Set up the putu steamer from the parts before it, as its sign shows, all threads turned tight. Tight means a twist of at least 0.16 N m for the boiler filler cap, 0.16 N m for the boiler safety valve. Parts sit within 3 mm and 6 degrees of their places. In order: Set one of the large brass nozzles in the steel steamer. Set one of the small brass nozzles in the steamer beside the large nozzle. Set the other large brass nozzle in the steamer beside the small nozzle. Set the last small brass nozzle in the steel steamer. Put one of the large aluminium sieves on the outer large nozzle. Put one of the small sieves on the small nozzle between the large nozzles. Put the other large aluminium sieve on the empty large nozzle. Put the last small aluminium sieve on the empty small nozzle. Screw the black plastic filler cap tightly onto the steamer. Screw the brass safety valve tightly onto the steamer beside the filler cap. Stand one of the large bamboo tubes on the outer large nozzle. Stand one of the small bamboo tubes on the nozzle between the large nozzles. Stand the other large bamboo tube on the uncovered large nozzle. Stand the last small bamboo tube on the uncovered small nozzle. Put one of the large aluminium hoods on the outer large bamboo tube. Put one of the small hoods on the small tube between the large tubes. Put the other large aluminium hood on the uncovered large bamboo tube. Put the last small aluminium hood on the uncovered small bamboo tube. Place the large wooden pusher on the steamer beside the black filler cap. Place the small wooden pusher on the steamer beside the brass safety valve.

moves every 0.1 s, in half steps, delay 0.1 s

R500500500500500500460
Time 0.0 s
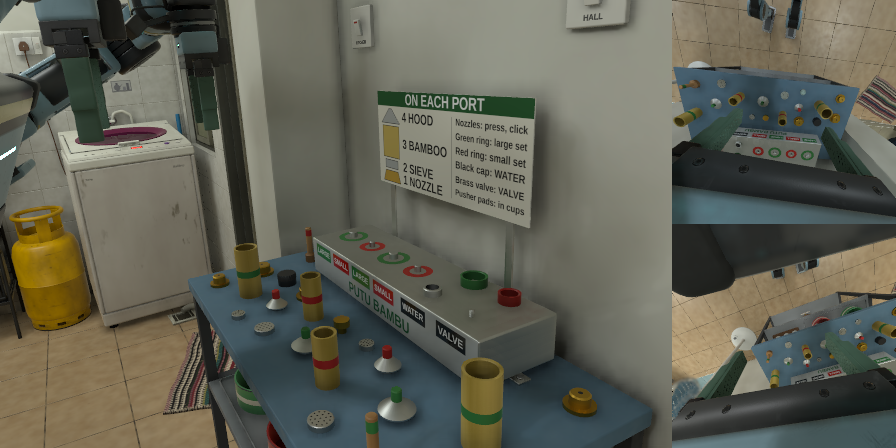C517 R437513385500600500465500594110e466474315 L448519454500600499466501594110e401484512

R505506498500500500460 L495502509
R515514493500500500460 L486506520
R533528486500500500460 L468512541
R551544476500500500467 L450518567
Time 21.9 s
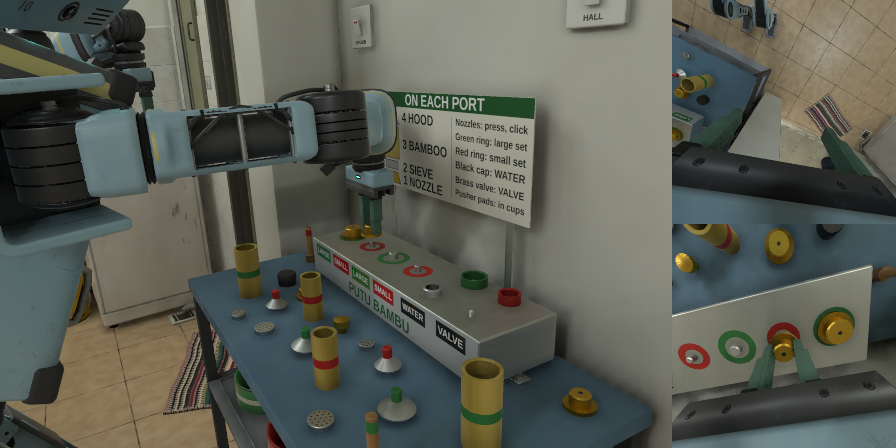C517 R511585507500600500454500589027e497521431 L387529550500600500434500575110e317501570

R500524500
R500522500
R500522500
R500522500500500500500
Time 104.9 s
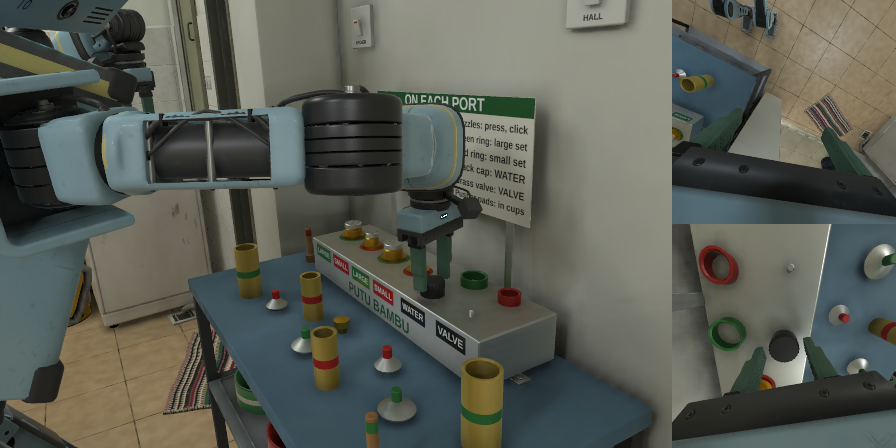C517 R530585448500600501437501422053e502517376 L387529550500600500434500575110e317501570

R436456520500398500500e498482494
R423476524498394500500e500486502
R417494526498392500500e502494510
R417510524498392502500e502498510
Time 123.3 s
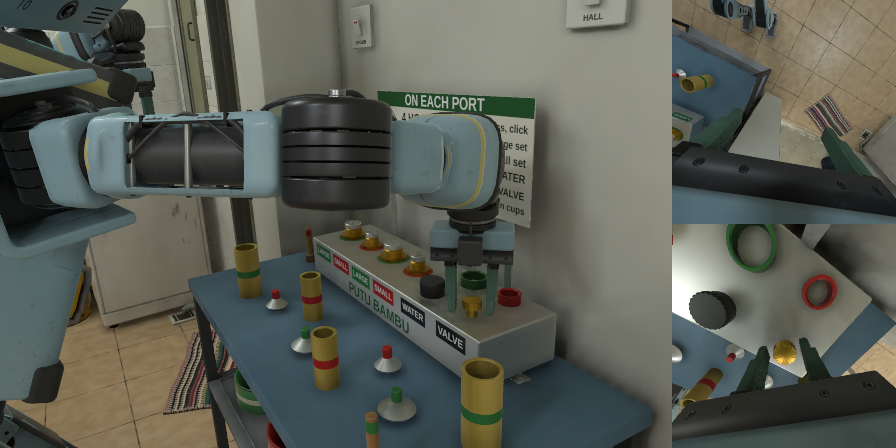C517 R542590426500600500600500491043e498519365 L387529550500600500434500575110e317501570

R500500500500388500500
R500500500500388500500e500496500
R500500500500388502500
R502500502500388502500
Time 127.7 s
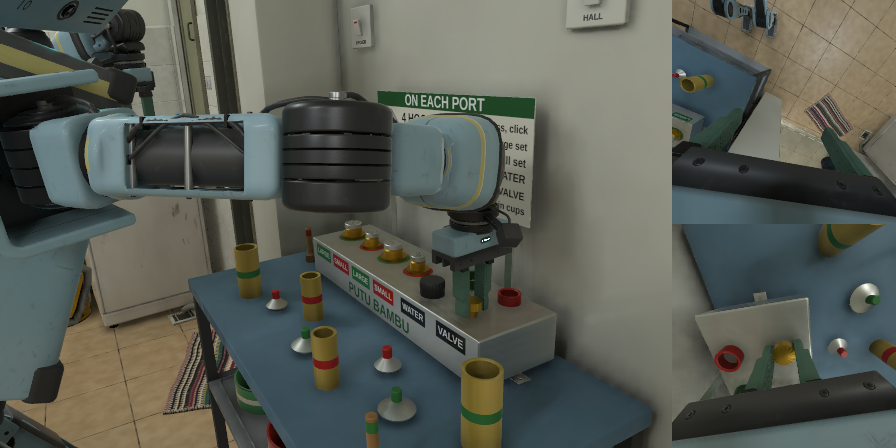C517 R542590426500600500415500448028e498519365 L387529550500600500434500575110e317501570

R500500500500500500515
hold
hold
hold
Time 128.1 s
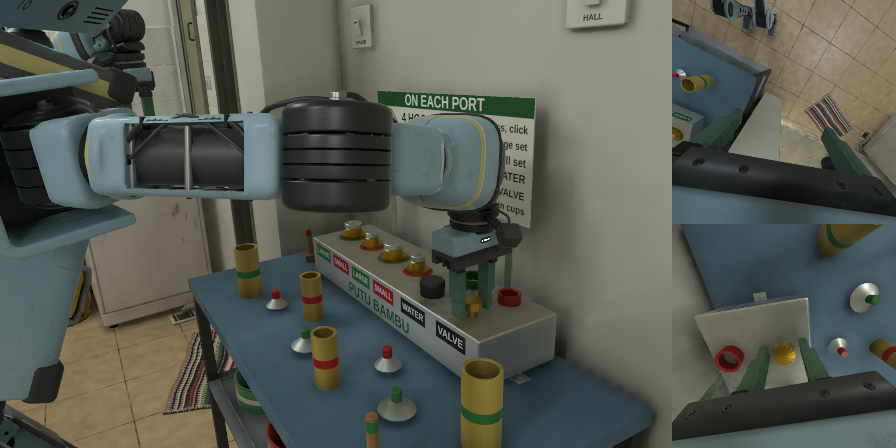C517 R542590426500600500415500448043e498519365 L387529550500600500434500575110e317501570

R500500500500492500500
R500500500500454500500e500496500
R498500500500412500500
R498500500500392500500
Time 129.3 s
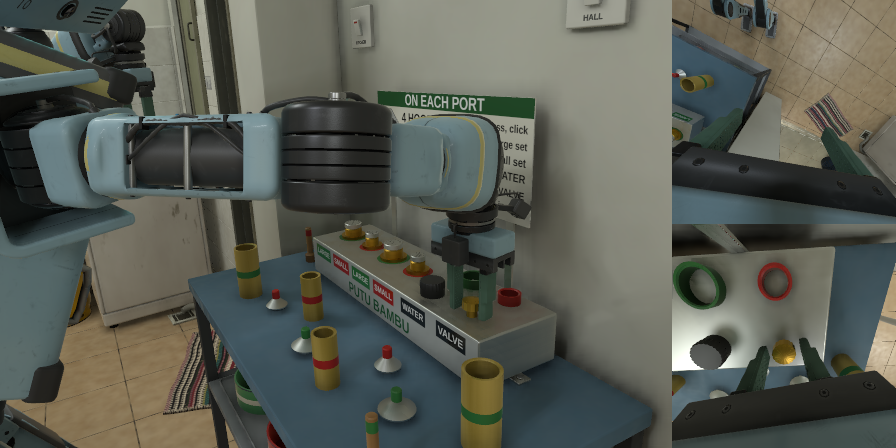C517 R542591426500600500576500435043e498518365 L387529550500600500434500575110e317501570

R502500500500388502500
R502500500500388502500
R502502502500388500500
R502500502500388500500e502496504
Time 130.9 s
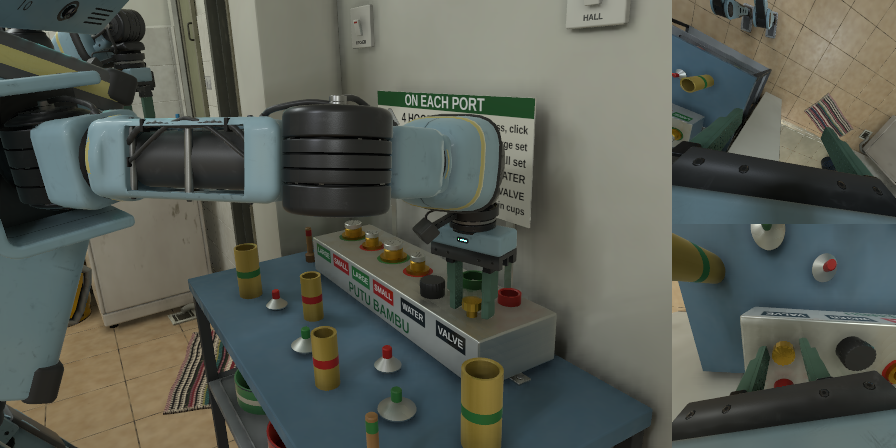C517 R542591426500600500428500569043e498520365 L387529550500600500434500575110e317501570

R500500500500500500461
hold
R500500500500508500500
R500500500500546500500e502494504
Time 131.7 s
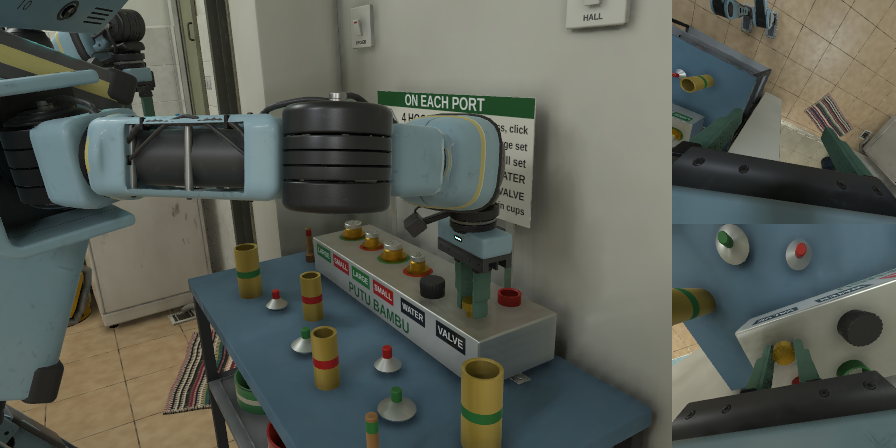C517 R543591426500600500483500598028e498519365 L387529550500600500434500575110e317501570

R500500500500612500500
R500500502500612500500
R500500502500612500500e502496504
R500500500500612500500
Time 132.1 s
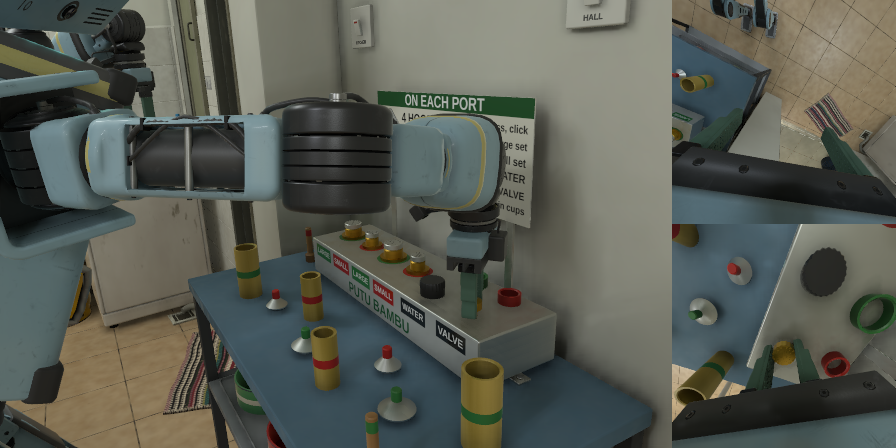C517 R543591426500600500553500585028e498519365 L387529550500600500434500575110e317501570

R500500500500612500500
R500500500500612500500
R500500502500612498500
R500500502500612500500e500492502
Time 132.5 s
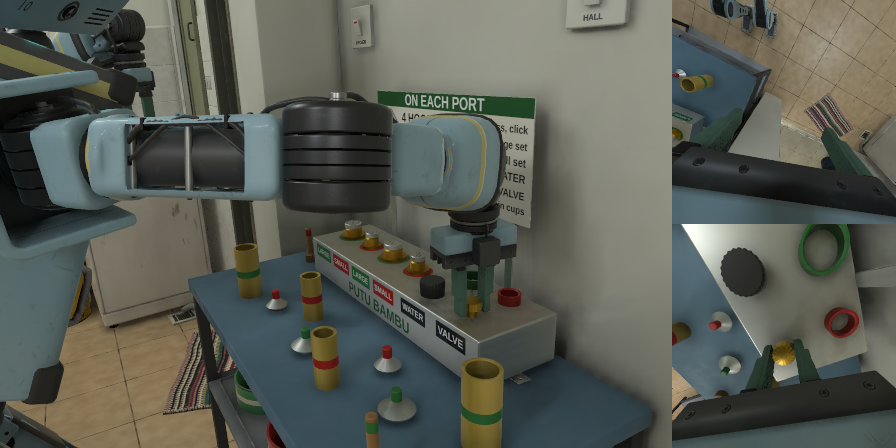C517 R543591426500600500598500519028e498519365 L387529550500600500434500575110e317501570

R500500502500612500500
R500500502498612500500
R500500500500612500500
R500500500500612498500
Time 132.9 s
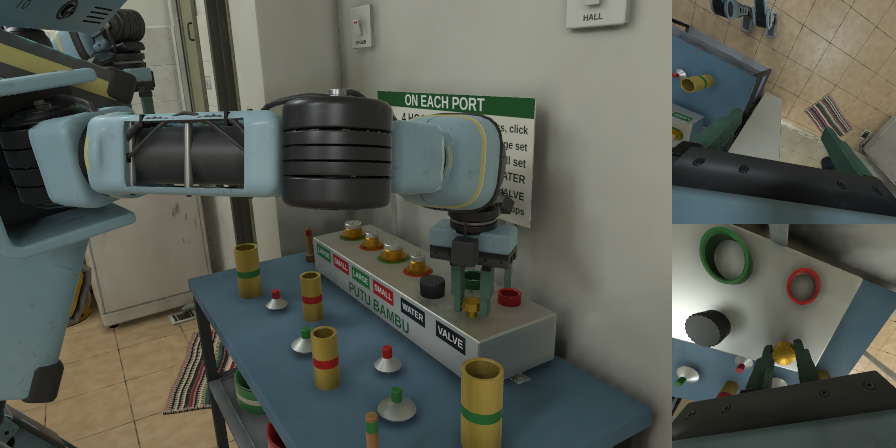C517 R542591426499600500573501432028e498519365 L387529550500600500434500575110e317501570

R500500500498612500500
R500500502500612500500e502494504
R500500502500612498500
R500500502498612500500
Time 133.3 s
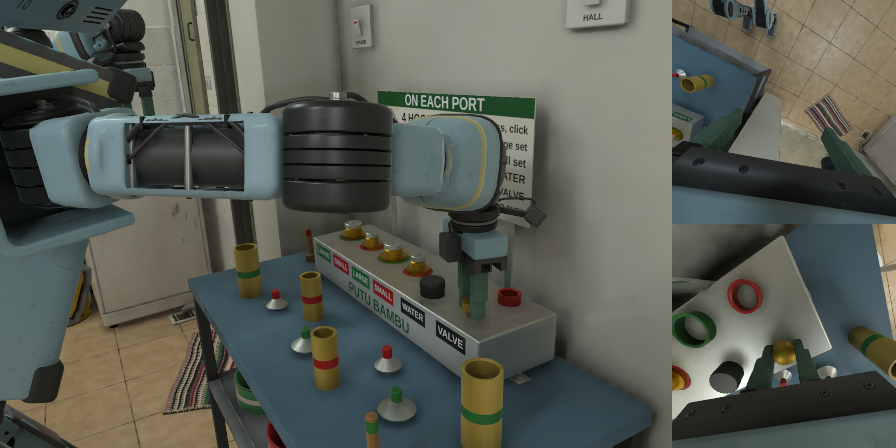C517 R542591426500600500500500400028e498518365 L387529550500600500434500575110e317501570

R500500500500612500500
R500500500500612500500
R500500500498604500500e502498504
R500500500500566500500
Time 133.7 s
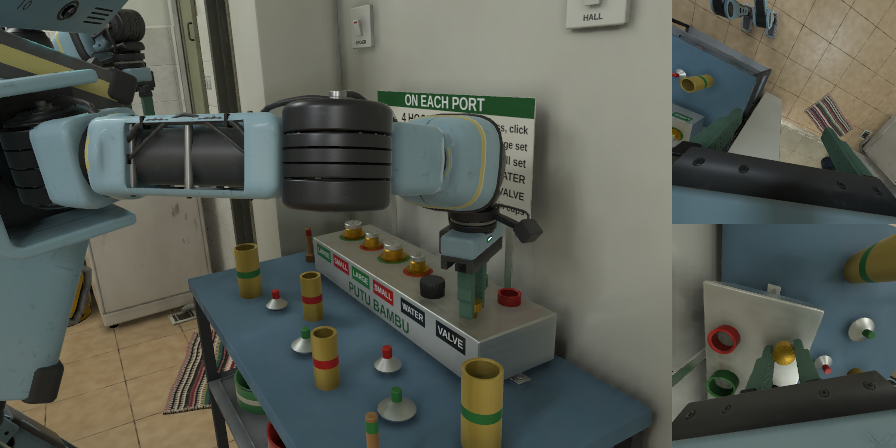C517 R542591426500600500426500432028e498519365 L387529550500600500434500575110e317501570

R500500500500524500500
hold
hold
R500500500500500500515
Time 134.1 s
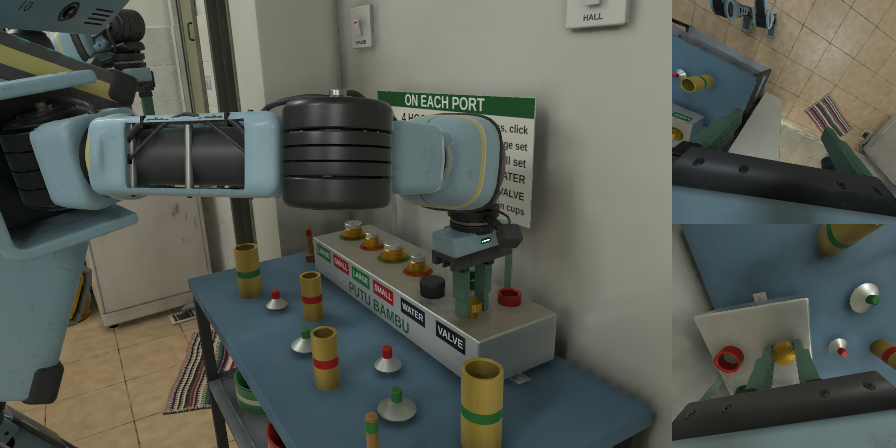C517 R542591426500600500415500448028e498518365 L387529550500600500434500575110e317501570

hold
hold
hold
R500500500500476500500
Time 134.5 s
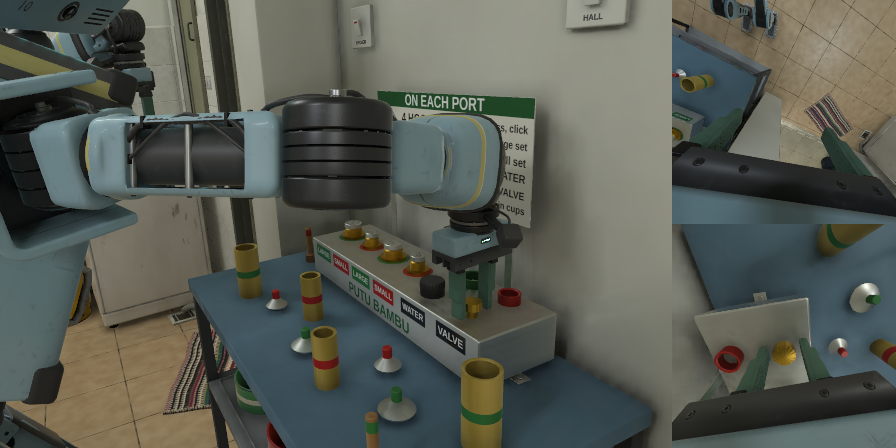C517 R543591426500600500415500448043e498518365 L387529550500600500434500575110e317501570

R498500500500432500500
R498500498500400500500
R498500498500390500500e500496500
R498500500500388500500
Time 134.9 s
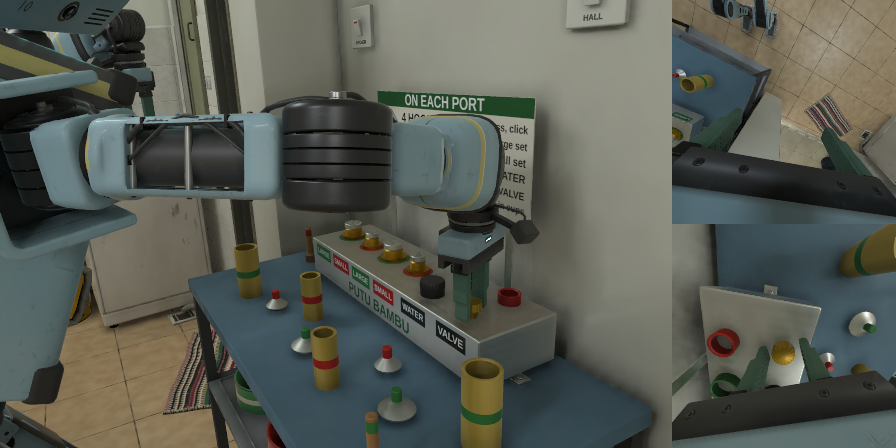C517 R542591426500600500453500412043e498519365 L387529550500600500434500575110e317501570

R500500502500388500500
R500502500500388500500
R500500500500388500500
R498500498500388500500e502496502
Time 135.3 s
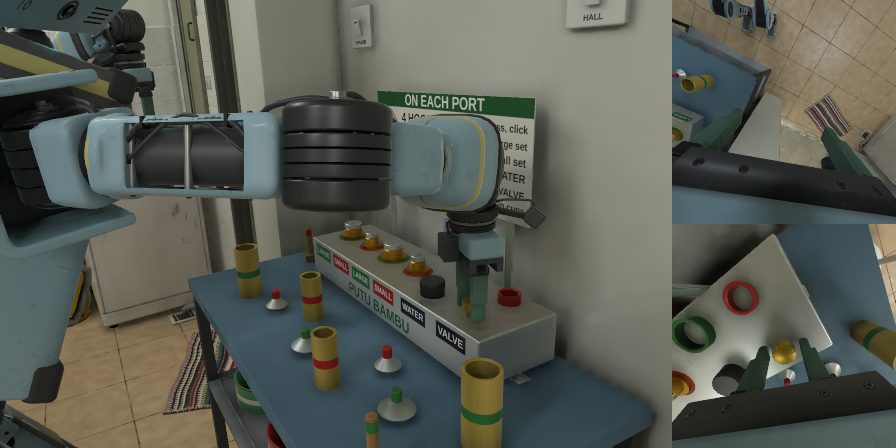C517 R542591426500600500533500406043e498519365 L387530550500600500434500575110e317501570

R500500500500388500500
R502498500500388500500
R502500500500388500500
R502500500500388500500
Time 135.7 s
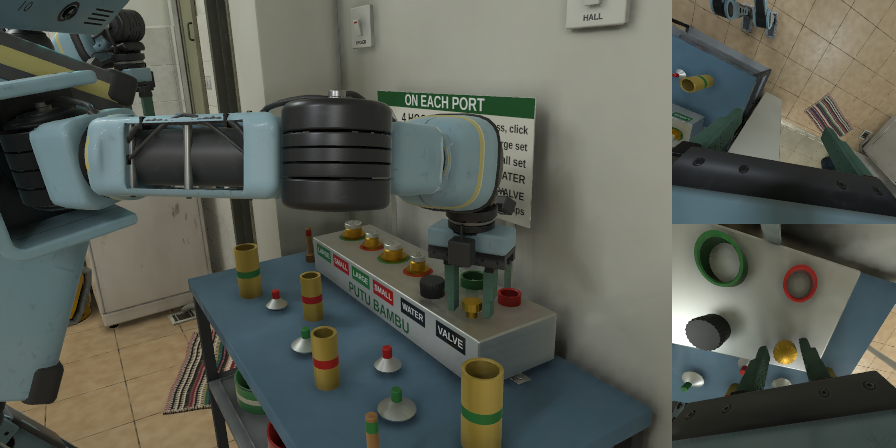C517 R542591426500600500592500461043e498519365 L387529550500600500434500575110e317501570

R502500502500388500500e500496502
R502500500500390502500
R500500502500390502500
R500502500500388500500
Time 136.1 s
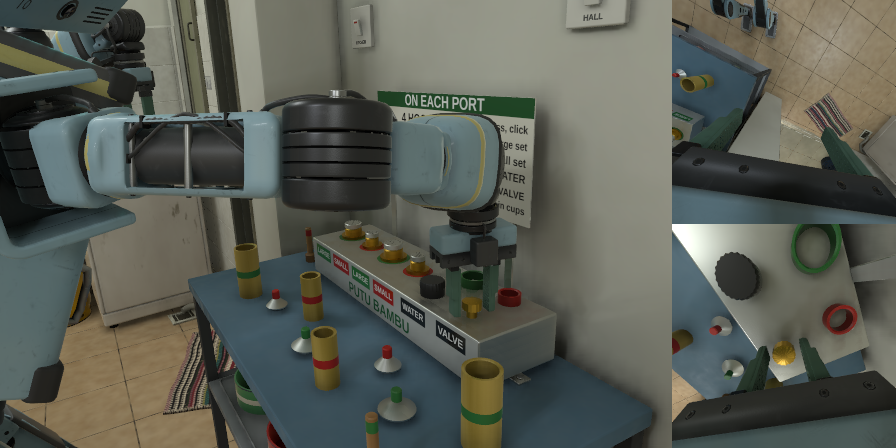C517 R543591426500600500591500541043e498519365 L387529550500600500434500575110e317501570

R500500500500388500500
R500500500500388500500e500496500
R500500500500388500500
R500498502500388500500
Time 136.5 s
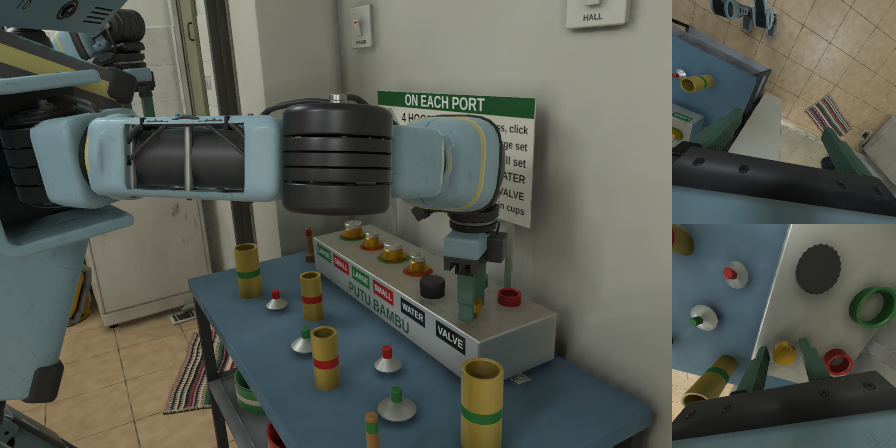C517 R543591426500600500531500595043e498519365 L387530550500600500434500575110e317501570

R500500500500388500500
R500500500500388500500
R500500500500388500500e500496500
R500502500498414500500
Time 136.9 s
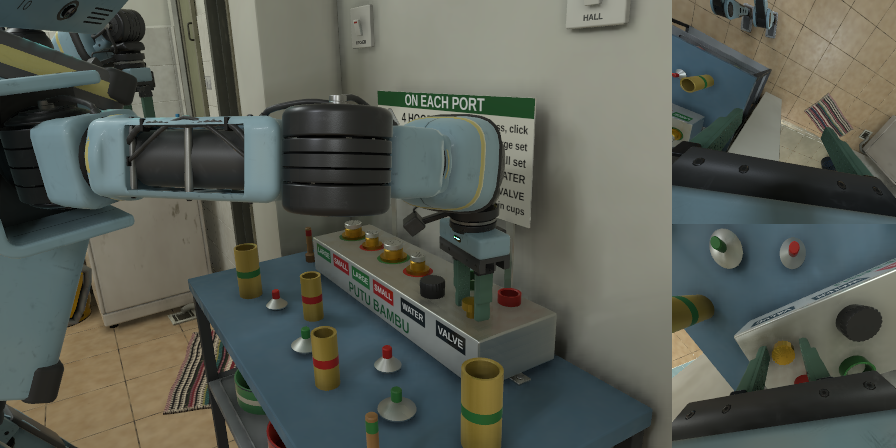C517 R542591426500600500450500587043e498519365 L387529550500600500434500575110e317501570

R500500500498458500500
R500500500500488500460
R500500500500500500460
R500500500500502500467
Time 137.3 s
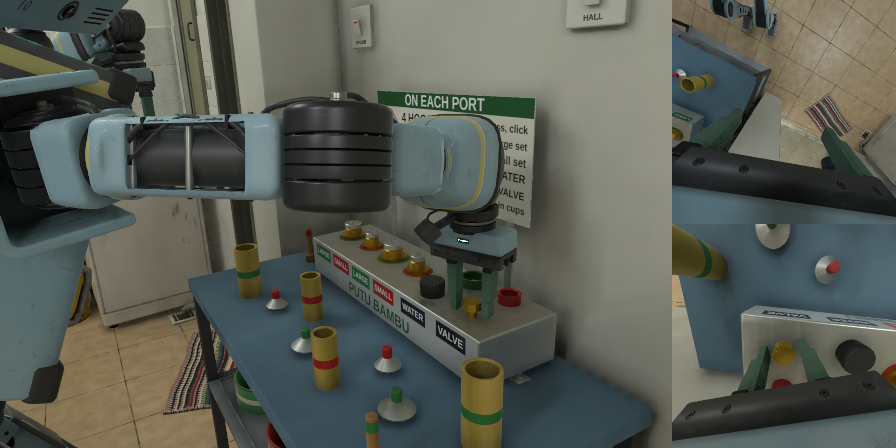C517 R543591426500600500427500569028e498519365 L387529550500600500434500575110e317501570

hold
R498500500500524500500
R498500500500568500500
R498500500500600500500
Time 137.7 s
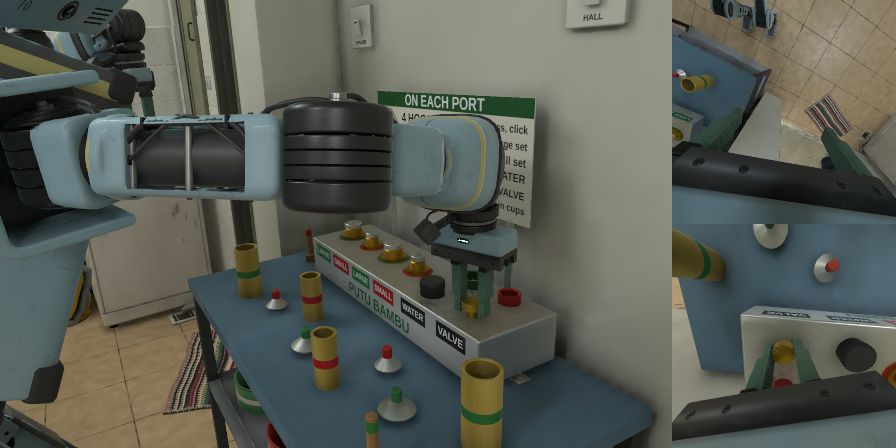C517 R543591426500600500432500574027e498519365 L387529550500600500434500575110e317501570

R498500500500612500500e502496504
R498500500500614500500
R498500500500614500500
R498500500500612500500
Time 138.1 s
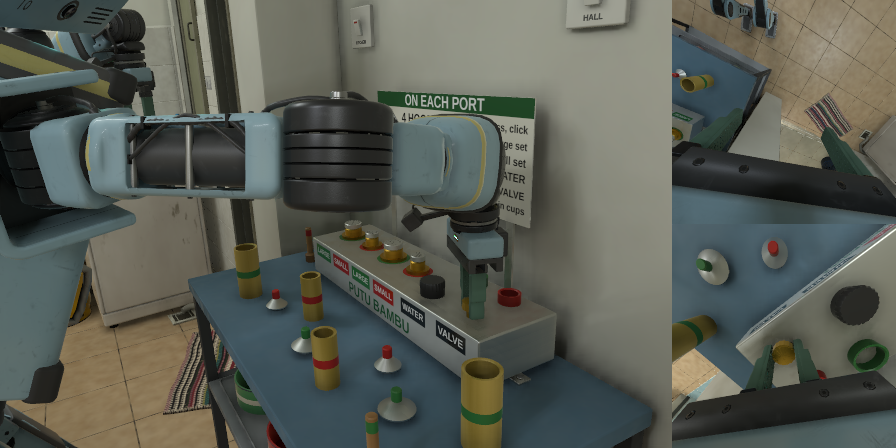C517 R543591426500600500514500599027e498519365 L387529550500600500434500575110e317501570

R498500502500612500500
R498500502500614500500e502494504
R498500502500614498500
R500500502500612498500
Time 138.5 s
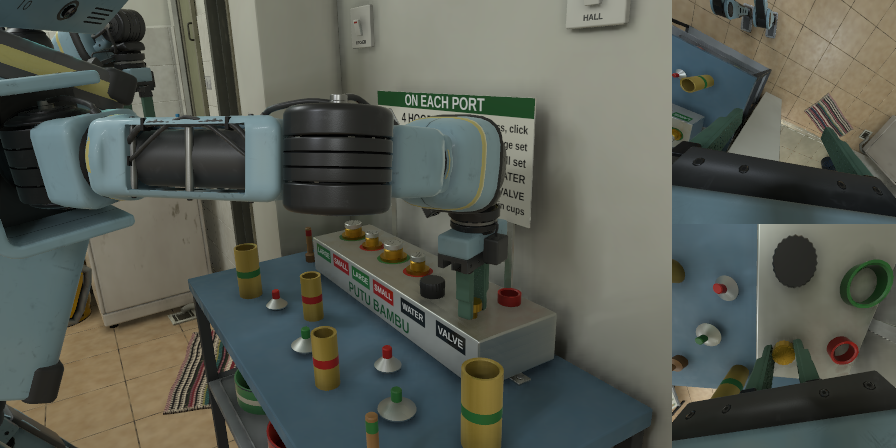C517 R543591426499600500582500557027e498519365 L387529550500600500434500575110e317501570

R500500502500612500500
R500500502500612498500
R500500502500612498500e500496500
R500500502500614498500
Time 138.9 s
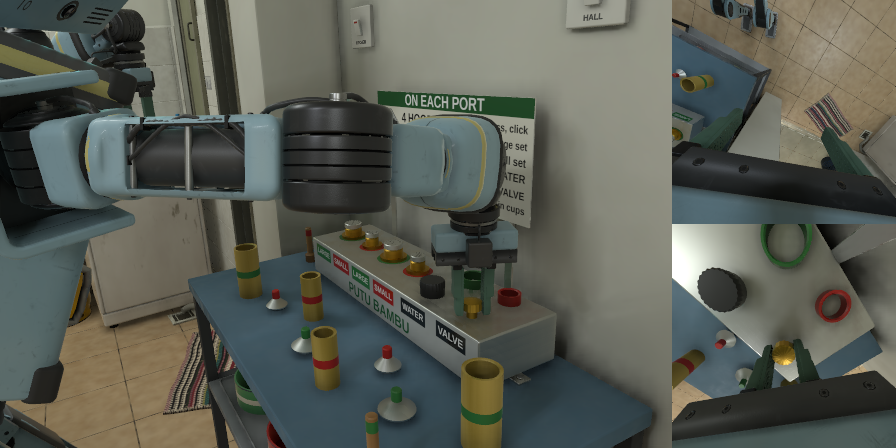C517 R542591426499600500598501478027e498519365 L387529550500600500434500575110e317501570

R500500502500614498500
R500500502500612498500
R502500502500612498500e500496500
R502500502498612498500
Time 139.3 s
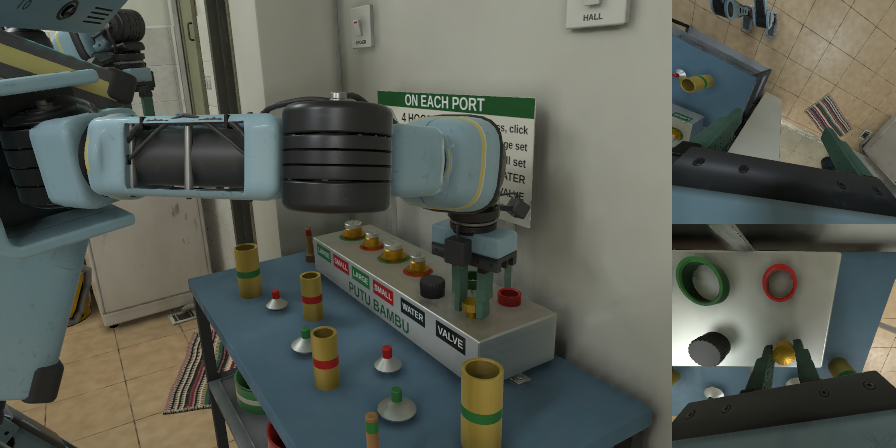C517 R542591426499600501549501413027e498519365 L387529550500600500434500575110e317501570

R502500502498612498500
R502500502498610500500
R502500500498610500500e500496502
R502500500498614500500
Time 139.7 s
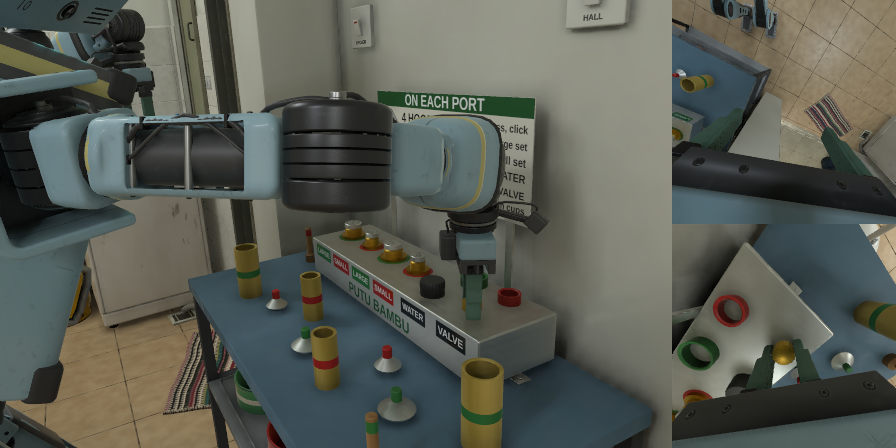C517 R542591426500600501470500405027e498519365 L387529550500600500434500575110e317501570

R502500500498614500500
R500500500500590498500
R500500502500546498500
R500500500500516500500
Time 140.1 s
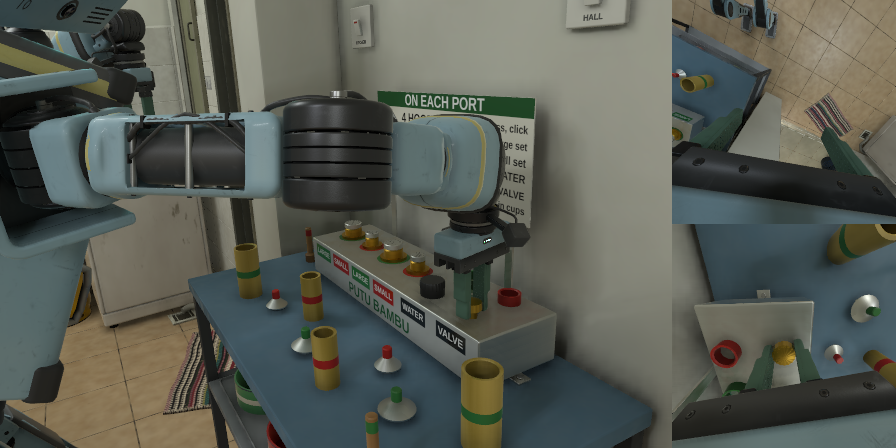C517 R542591426500600500418500442028e498519365 L387529550500600500434500575110e317501570

hold
hold
R500500500500548500500e502492504
R500500500500588500500
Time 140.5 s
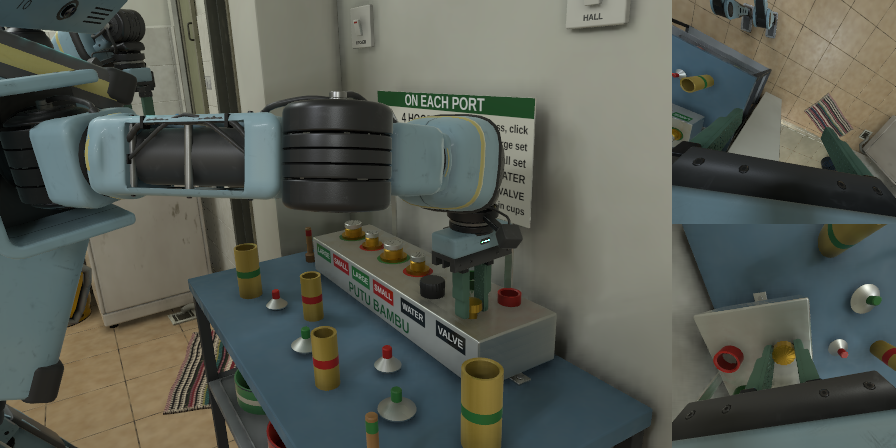C517 R542591426500600500413500450028e498518365 L387529550500600500434500575110e317501570

R500500500500566500500
R500500500500528500500
hold
hold
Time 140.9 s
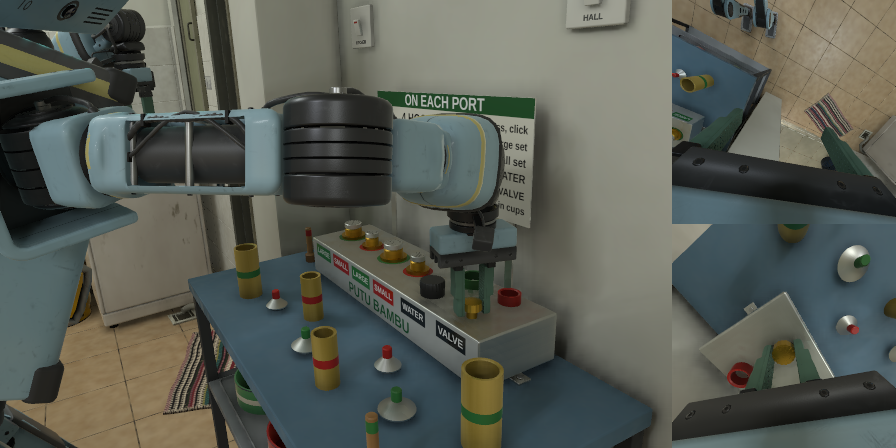C517 R542591426500600500401500486028e498518366 L387529550500600500434500575110e317501570

R500500500500502500515
hold
hold
hold
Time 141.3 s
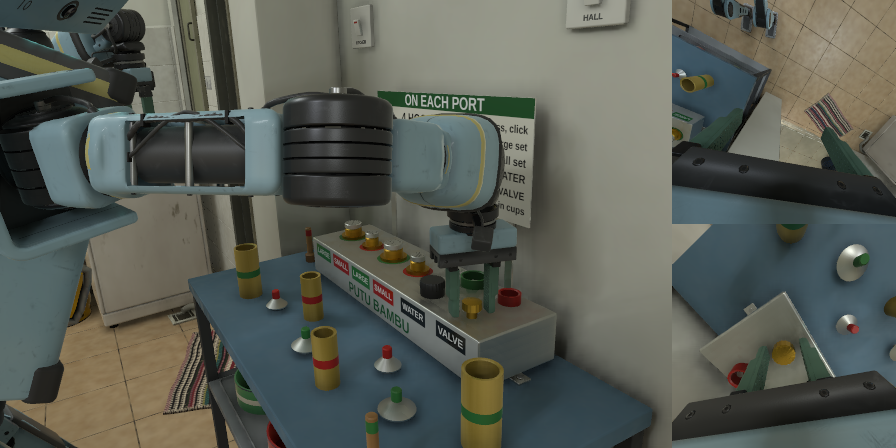C517 R542591426500600500401500487043e498518366 L387529550500600500434500575110e317501570

R500498500
R500484500
R498464502
R486438512500494500500
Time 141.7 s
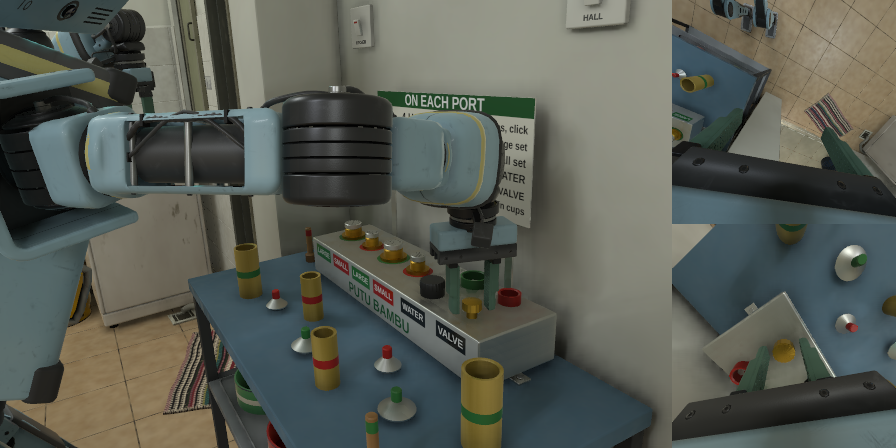C517 R542587427500600500401500487043e498517365 L387529550500600500434500575110e317501570

R469418525500488500500
R443424545500476500500
R422444564500468502500
R408470576500462502500e511478532
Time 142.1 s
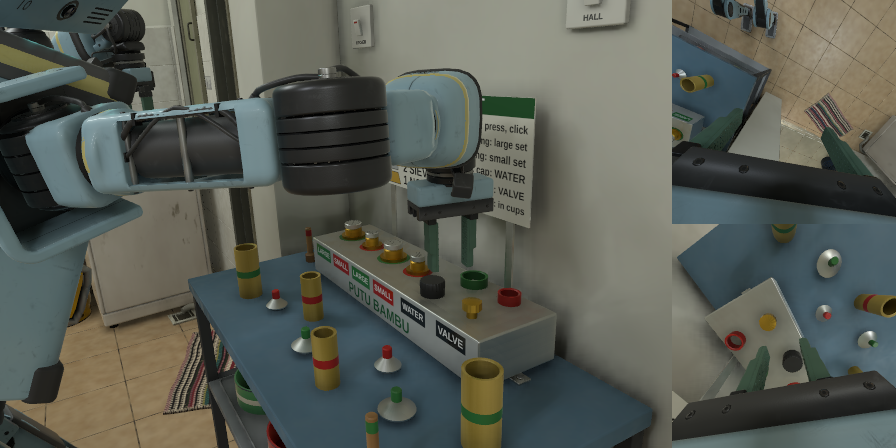C517 R533573434500600500403500474043e497514364 L387529550500600500434500575110e317501570

R402490581500458500521
R400502581500458500500
R400506581500458500500
R402506581500458500500
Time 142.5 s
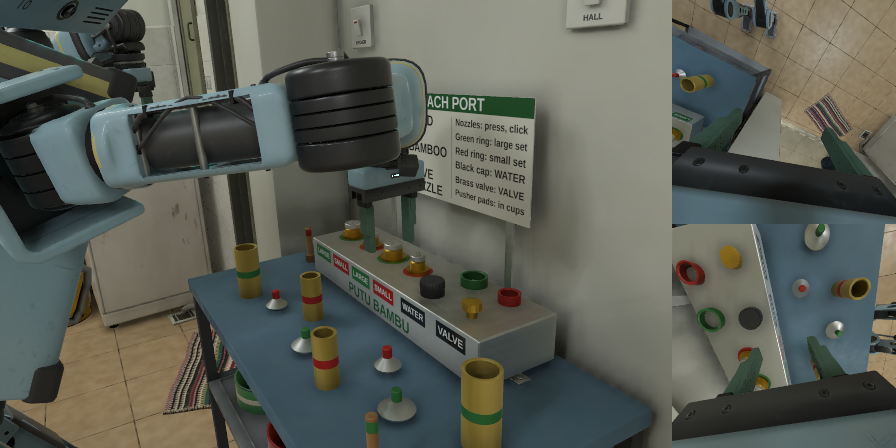C517 R510571453501600500418500443064e501510376 L387529550500600500434500575110e317501570

R400506583500458502500e514488582
R400506583500460502500e510484590
R400504581500460500500
R402504581502458500500
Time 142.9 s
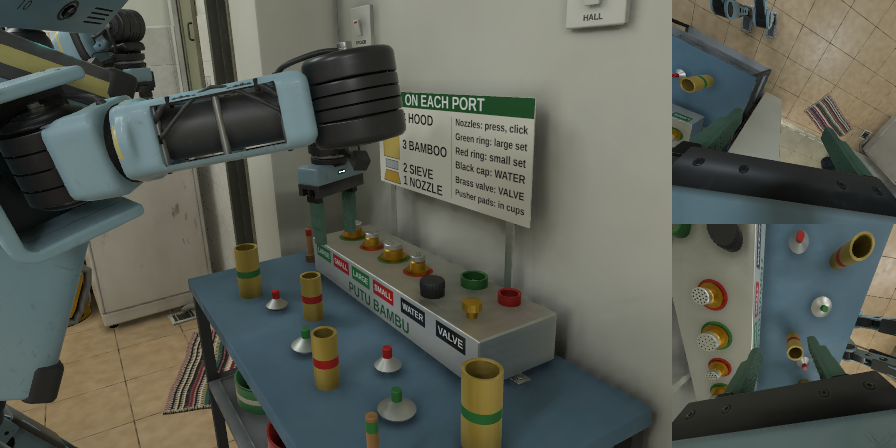C517 R488573470500600499439500421064e503508395 L387529550500600500434500575110e317501570

R402506581502458502500
R400506581500458502500
R400506581500460500500e477498613
R400508581500460500500e467494613
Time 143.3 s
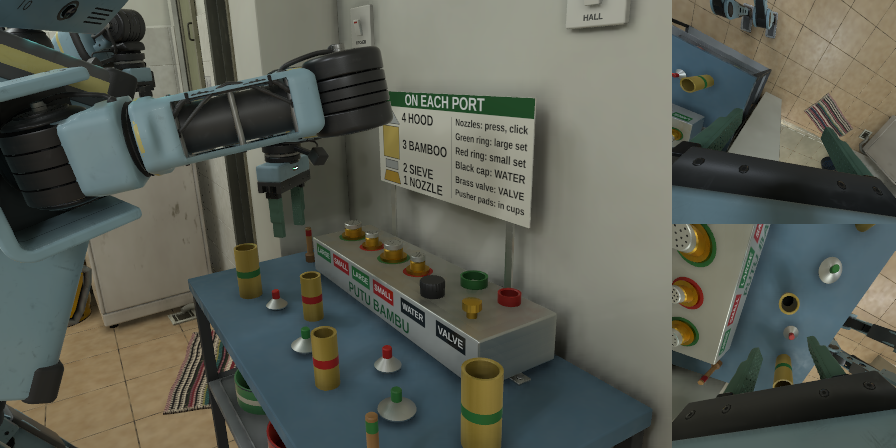C517 R466574487500600500467500406064e500508418 L387529550500600500434500575110e317501570

R402510579500460500500
R414516570500464500500
R431522556502470502500
R461526533502482502500
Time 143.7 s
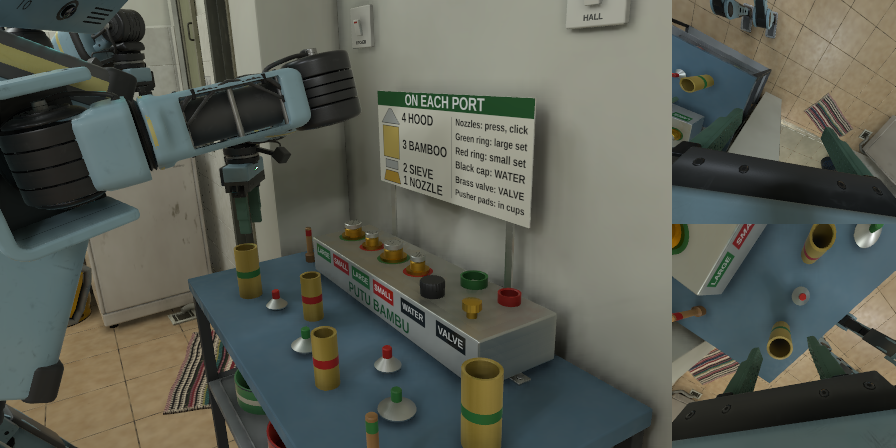C517 R449577501500600499490499400064e493509436 L387529550500600500434500575110e317501570

R484528512
R498520502
hold
hold
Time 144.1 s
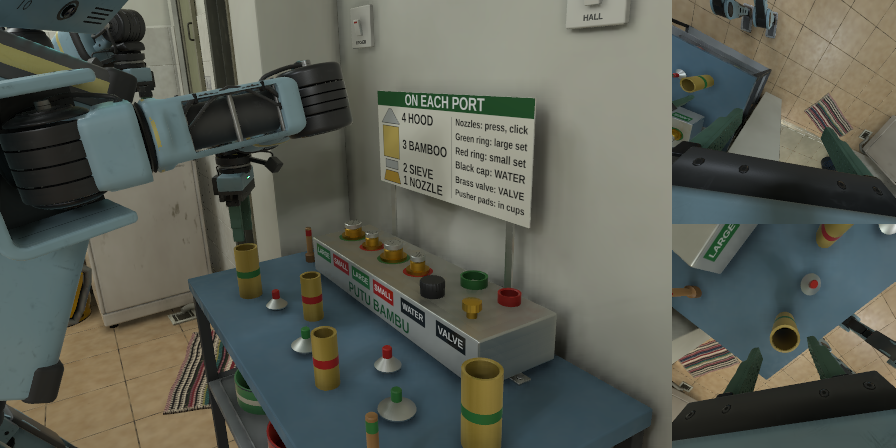C517 R446581504500600500496500400064e491512442 L387529550500600500434500575110e317501570

R500500500
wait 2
R500518498
R500538496
R500548498
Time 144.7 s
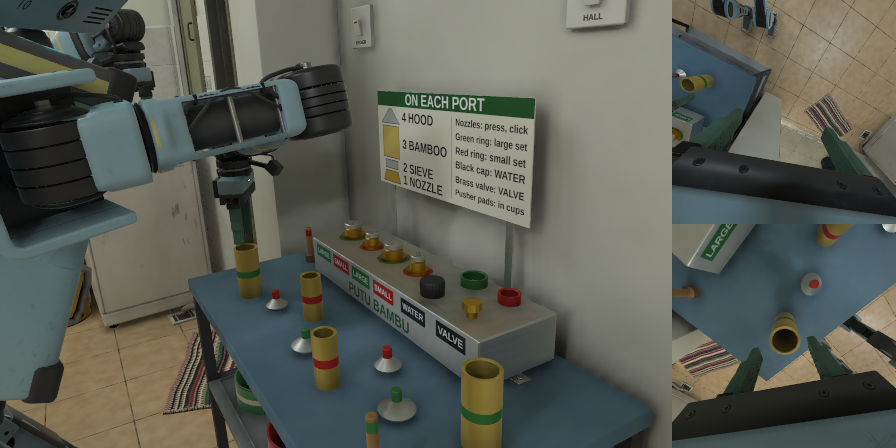C517 R446584503499600500495500400064e491513442 L387529550500600500434500575110e317501570

R500548500
R500544500500498498500
R500536500
R500524500500500500500
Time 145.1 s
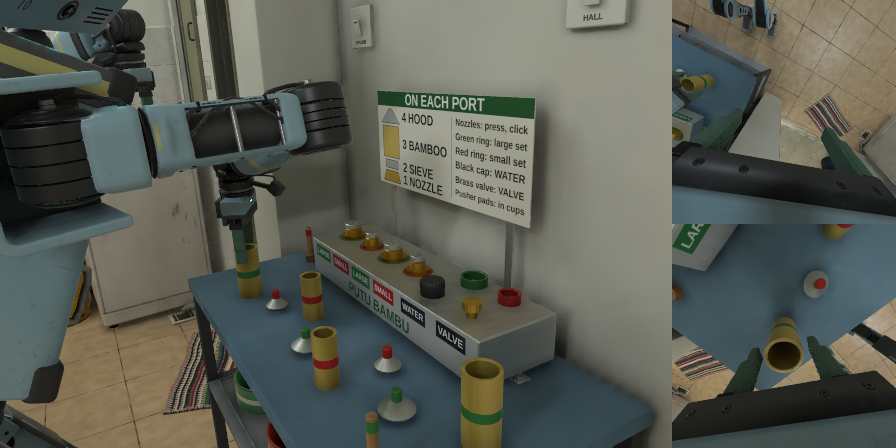C517 R446594503500600500496500400064e490520443 L387529550500600500434500575110e317501570

R500514500
R500506500
R500502500
hold
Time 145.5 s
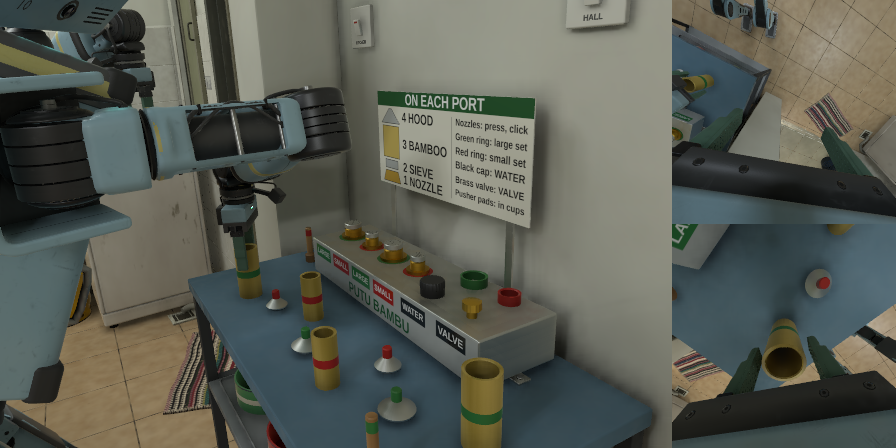C517 R446596503500600500496500400064e490521443 L387529550500600500434500575110e317501570

R500500500500500500460
R500500500500500500460
R500500500500500500460
R500500500500500500490
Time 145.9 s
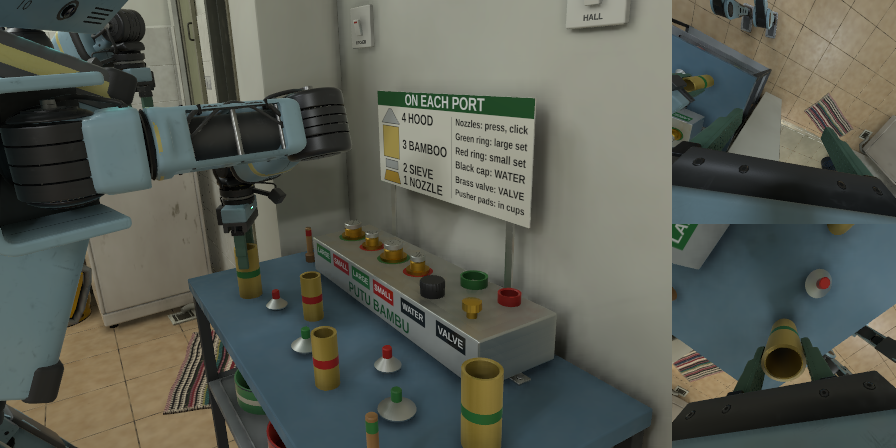C517 R446596503500600500496500400047e490521443 L387529550500600500434500575110e317501570

R500500500500500500490
R500500500500500500490
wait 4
R504484502500492500500
R510468504500480500500
R526458509500450500500e504470494
R542454515500422500500
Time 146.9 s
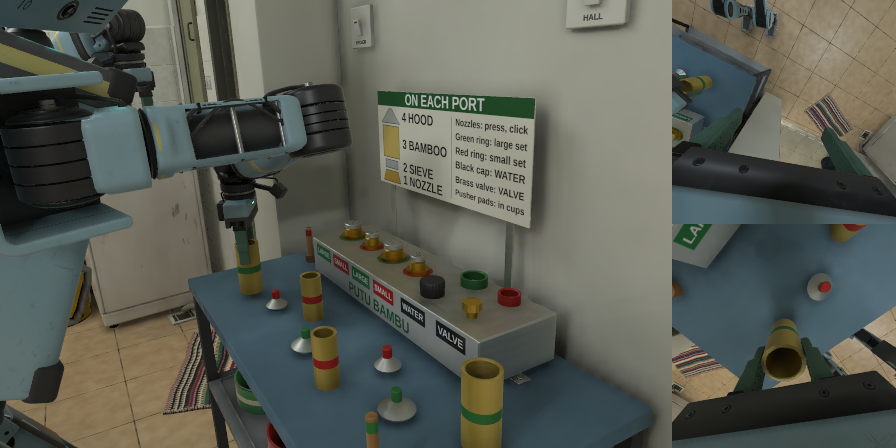C517 R447592504500600500507500400047e491517442 L387529550500600500434500575110e317501570

R550456519500408500500
R550460519500404500500
R550464519498402500500
R553466521500402500500
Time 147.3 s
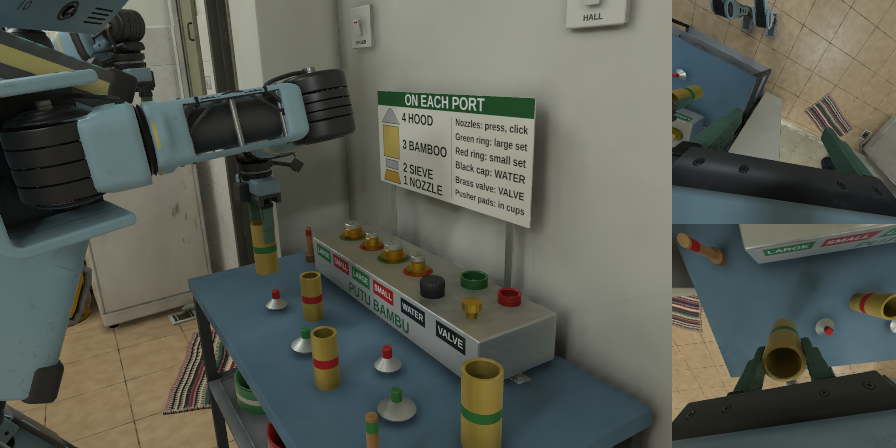C517 R458583508500600500569500427047e492514439 L387529550500600500434500575110e317501570

R553468521500404500500
R552468519500402500500
R550470519500402500500
R550470519500402500500
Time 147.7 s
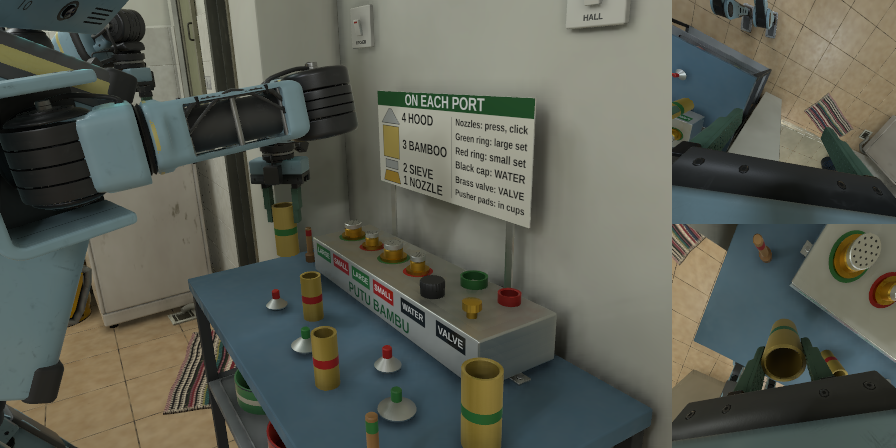C517 R469576512500600500600500491047e492513439 L387529550500600500434500575110e317501570

R550470519500402498500e496488504
R549470521500402498500e494488506
R548470519500404500500e492488512
R548472519498406500500e490494514
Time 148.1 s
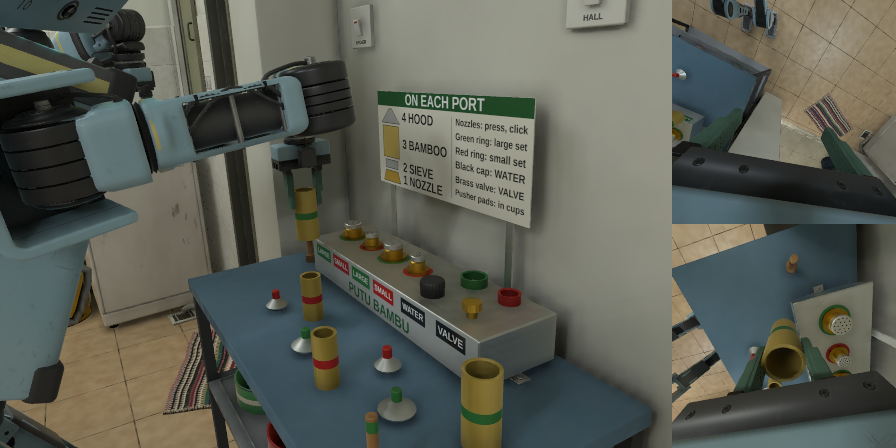C517 R480570516500600500581500559047e491511440 L387529550500600500434500575110e317501570

R548470519500406500500
R548472517500406500500
R548470517500408500500
R546472519500408500500
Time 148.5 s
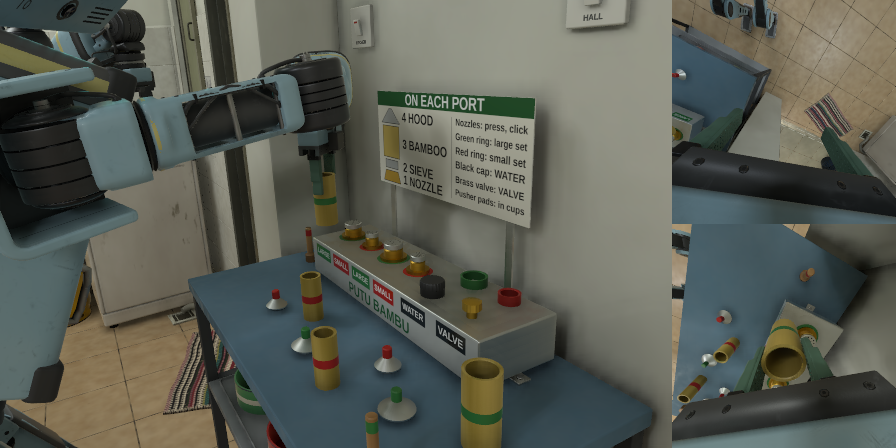C517 R491563520500600500525500597047e489510443 L387529550500600500434500575110e317501570

R545478519500412500500
R542488517500418498500
R534502511500434498500
R520518505500462500500
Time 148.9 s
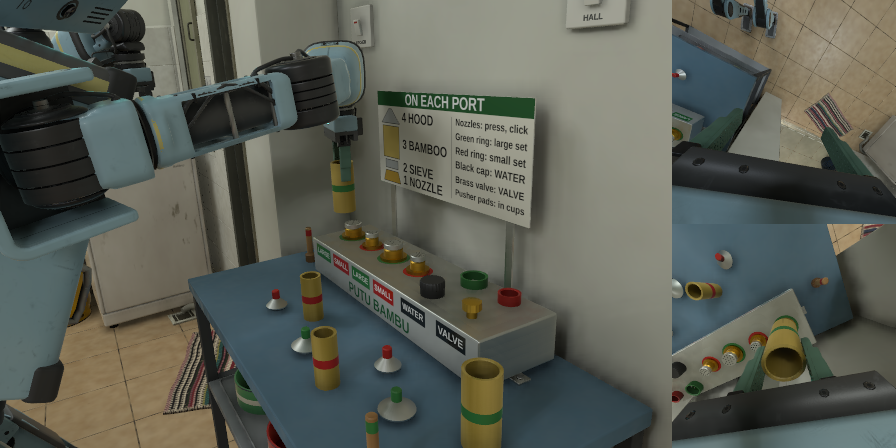C517 R499560524500600500470500595047e486509448 L387529550500600500434500575110e317501570

R508522502500486500500
R500514502
hold
R500500500500500500500
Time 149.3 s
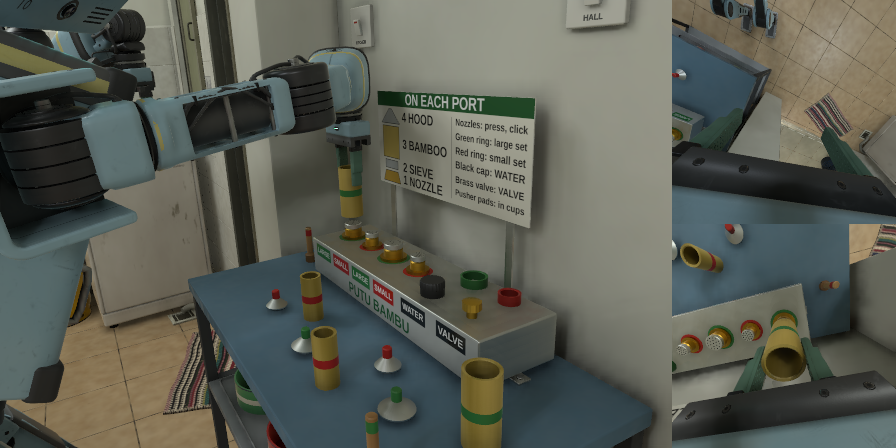C517 R502563525500600500454500589047e485511449 L387529550500600500434500575110e317501570

hold
hold
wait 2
R500508500
R500518500
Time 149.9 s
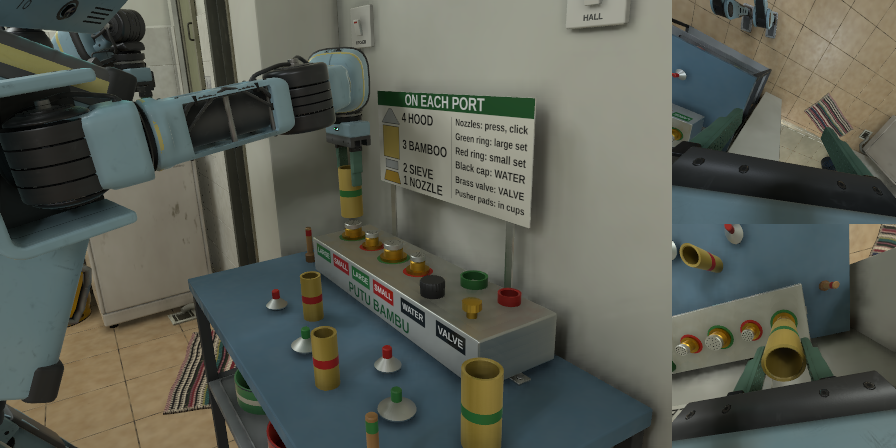C517 R502563525500600500454500589047e485512449 L387529550500600500434500575110e317501570

R500520500
R502516500500498500500
R500514500
R500514500
